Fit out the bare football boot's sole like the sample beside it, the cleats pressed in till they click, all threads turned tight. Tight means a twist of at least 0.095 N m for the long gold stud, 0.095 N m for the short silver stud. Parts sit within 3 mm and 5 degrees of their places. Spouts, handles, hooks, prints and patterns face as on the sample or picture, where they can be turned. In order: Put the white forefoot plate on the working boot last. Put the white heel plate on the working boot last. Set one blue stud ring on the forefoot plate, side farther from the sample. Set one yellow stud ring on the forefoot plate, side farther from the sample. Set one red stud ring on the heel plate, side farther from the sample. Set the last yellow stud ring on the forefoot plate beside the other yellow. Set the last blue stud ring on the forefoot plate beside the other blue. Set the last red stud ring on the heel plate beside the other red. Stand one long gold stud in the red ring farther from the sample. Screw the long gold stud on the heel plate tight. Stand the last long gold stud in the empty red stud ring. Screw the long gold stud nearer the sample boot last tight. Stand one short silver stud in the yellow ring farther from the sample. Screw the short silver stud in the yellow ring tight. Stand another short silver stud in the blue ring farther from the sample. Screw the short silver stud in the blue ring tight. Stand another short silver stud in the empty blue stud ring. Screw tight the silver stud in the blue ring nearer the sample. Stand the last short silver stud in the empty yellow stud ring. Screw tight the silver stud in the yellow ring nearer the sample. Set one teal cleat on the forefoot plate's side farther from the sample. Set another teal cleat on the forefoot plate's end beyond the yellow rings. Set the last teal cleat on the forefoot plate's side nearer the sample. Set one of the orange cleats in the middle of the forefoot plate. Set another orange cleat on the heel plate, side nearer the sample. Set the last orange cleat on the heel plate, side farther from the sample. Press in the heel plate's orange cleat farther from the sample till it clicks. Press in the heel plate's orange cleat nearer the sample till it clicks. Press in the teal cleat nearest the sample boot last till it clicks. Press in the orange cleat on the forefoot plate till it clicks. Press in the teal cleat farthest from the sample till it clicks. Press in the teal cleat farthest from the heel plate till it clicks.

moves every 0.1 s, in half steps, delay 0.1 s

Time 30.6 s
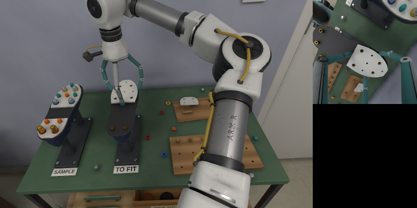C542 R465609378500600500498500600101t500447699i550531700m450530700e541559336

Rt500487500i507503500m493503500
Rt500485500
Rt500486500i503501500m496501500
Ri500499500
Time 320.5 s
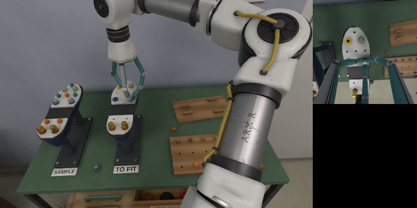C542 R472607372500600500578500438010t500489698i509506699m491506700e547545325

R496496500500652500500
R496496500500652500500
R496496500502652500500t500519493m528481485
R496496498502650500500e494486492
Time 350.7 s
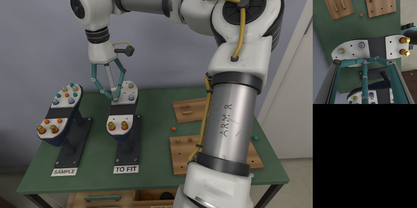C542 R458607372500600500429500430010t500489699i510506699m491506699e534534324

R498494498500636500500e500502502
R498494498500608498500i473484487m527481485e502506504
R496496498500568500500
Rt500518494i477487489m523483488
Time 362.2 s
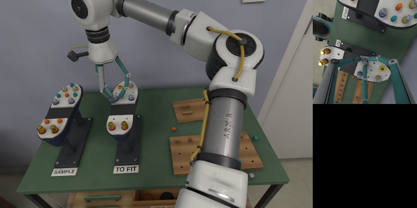C542 R458607372499600500507500600025t500482700i516509699m483510700e537557337

R498498496500392500500
R498498498500432500500
hold
hold
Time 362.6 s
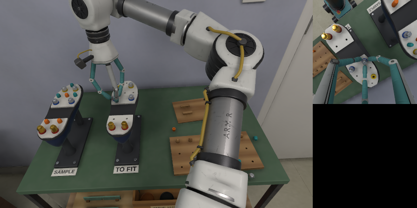C542 R458607372499600499453500588025t500482700i516509699m483510700e537557337

hold
hold
R498498498500504500500t500503500i498499500m504498499
R498498496500506500500t500505500i496498500m505497499
R498498496500508500500t500505500i496498500m505497500e500494498
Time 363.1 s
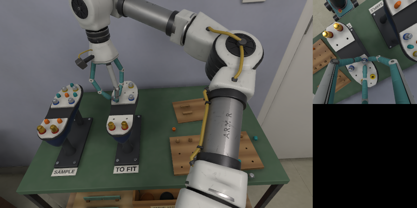C542 R458607372499600500451500587023t500483700i516509699m484509700e537558337

R498498498500514500500t500505500i496498500m504498500
R498498498500540500500t500500499i496498500m504497500
R496498498500572500500t500499500i496498500m500499500
R496498498500604498500t500506498i495497498m505496498
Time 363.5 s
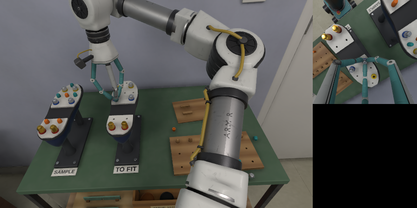C542 R458607371499600499459500591014t500487700i511507700m489507700e537556337

R498498498500624498500t500516495i486492493m516491493e502482490
R498498498500636498500t500518494i482490492m521489491
R498496498500642500500t500519493i480488490m523487489
R498496498500644500500t500520492i477486489m525485488e504476486
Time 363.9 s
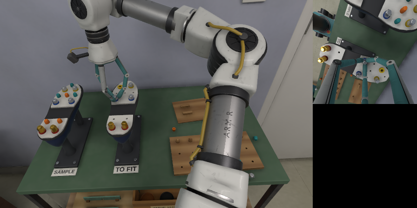C542 R458607372500600500519500598011t500488699i509506699m490507699e537553335

R498496498500644500500t500522491i475485487m527483486
R498496498500644500500
R498496498500644500500
R498496498500644500500t500521492e499472484
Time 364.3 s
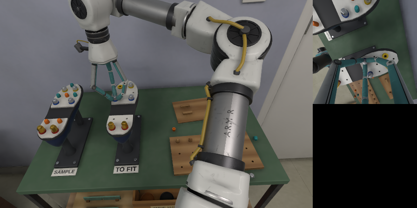C542 R458607372500600500583501556010t500489699i509506699m490507699e537549333

R498496498500644500500
R496496498500644498500
R498496498500642500500
R496496498500634500500e497474484
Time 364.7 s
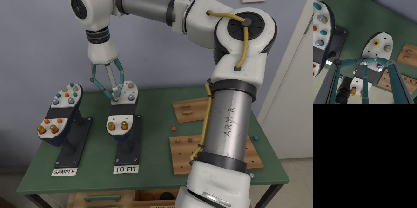C542 R458607372500600500598500480010t500489699i509506699m490507699e537545330

R496496498500620500500t500514495i482489492m518486491
R496496498500584500500t500516494i479488490m521485490
R496496498500548498500t500514495i481490492m518486491
Rt500516494i478488490m520483490
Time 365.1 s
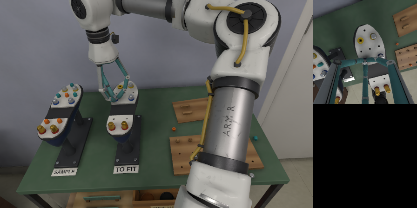C542 R458607372499600500564500423010t500489699i510506699m491508699e536540328

Rt500518493i475487488m523481488
Rt500520492i472486486m525480486
R498496498
R498496498500518500500
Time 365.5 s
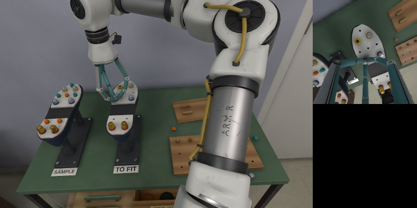C542 R458607372500600500557500418010t500489699i511505699m491508699e535540328

R498496498500550500500m524479486
R498494498500588500500
R498494498502618500500t500517494i475490489m520481489e493472482
R498494498502632500500t500514495i479492491m516483491
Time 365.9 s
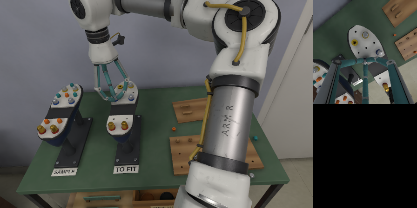C542 R458607372500600499539499408010t500489699i511505699m491508699e535539327

R498494498500632500500t500515495i477492491m517482491
R496494498500608500500t500517494i474491489m519480489e498496498
R498494498500568500500t500516495i476493491m516481491
Rt500518493i472493488m517479489
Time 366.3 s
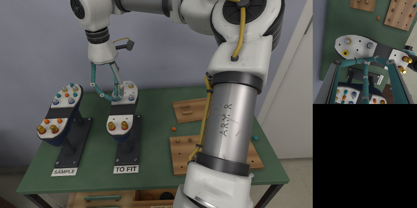C542 R458607372500600500472500404011t500489699i512504699m493509699e534534324

R498494496500512500500t500520492i467494486m517476488
Rt500521491i466494485m518474487
Ri466494486
Ri466495486
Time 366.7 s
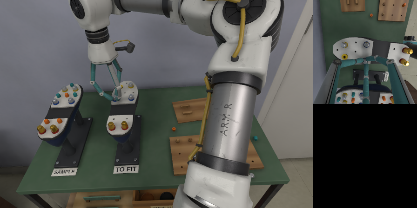C542 R458607372500600500459500409011t500489699i513503699m494509699e534535324

R498494496500504500500m517473487
R498494498500512500500t501521492i465496486
R498494498500524500500
R498494498500532500500t501521492i465497486m517472487
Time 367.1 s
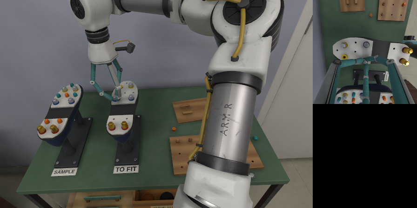C542 R458607372500600500457500410011t500489699i513503699m493508699e534535324

R498494496500536500500
R498494496500528500500t501521492i464497485m516471487
hold
hold
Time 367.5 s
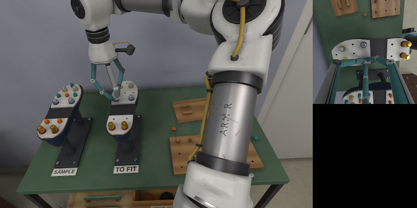C542 R458607372500600500443499418011t500489699i512504699m492508699e534534323

hold
Rt501521492i464497485m517471486
hold
Rt501511497i483496494m511488495
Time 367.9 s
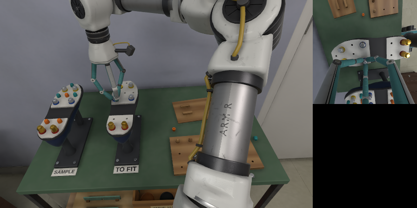C542 R458607372500600500441499420011t500488699i512504699m492507699e534533323

Rt500501500i500499500m501500500
Rt500499500i501500500m499500500
Rt500499500i501501500m498500500
Rt500499499i501502499m498500499
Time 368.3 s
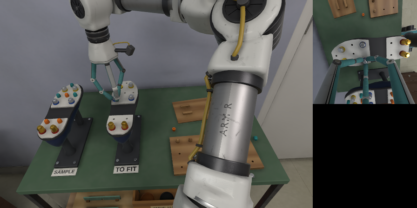C542 R458607372499600500440499420015t500486700i514504700m491509700e534533323

R498496498t500498499m498501499
Rt500495500i502504500m495502500
Rm495501500
Rt500498500i501503500
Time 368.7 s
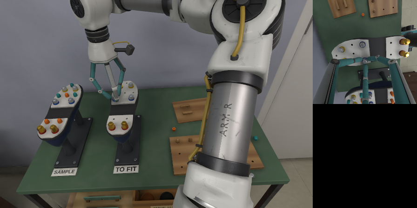C542 R458606372499600500440499420022t500482699i516507699m487510699e534533323

Rm498499500
R502488496500498498500i500501500
R506468494500494498500
R523454485500486500500
R547450472500474500500
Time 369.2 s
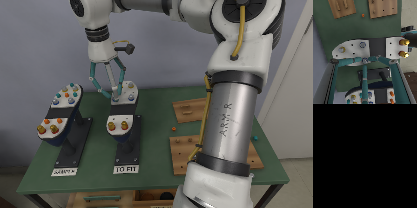C542 R458605371500600499441500419024t500481699i516509699m484509699e533533323

R573458461500462500500
R590470453500454500500
R598482449500450500500e596518457
R600492447500450500500
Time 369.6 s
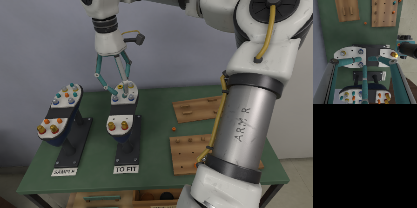C542 R468598367500600500456500410025t500481699i516509699m484509699e543533318

R600502447500448500500
R598510447500448498500
R598518447500448498500
R596526447500450498500
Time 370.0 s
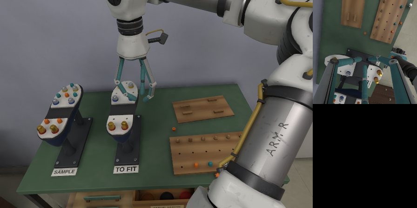C542 R484598359499600500483500401025t500481699i516509699m484509699e559537311

R596532449500450498500e590556449
R594536449500450500500e586562447
R592538451500450498500e584564443
R592540451498450500500e580572443
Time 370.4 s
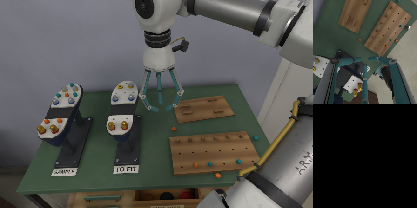C542 R500603351500600501511501401025t500481699i516509699m484509699e574546302

R592540451498448498500e574572441
R592540451498448498500e572576434
R592540449500448498500e566578430
R592540451500450500500e563586428
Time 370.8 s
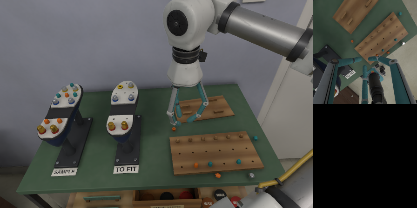C542 R515610343500600500538500408025t500481699i516509699m484509699e586557293

R592540451500450500500e559596428
R592540451500450500500e553600426
R592542451500450498500e547598422
R592542451500448498500
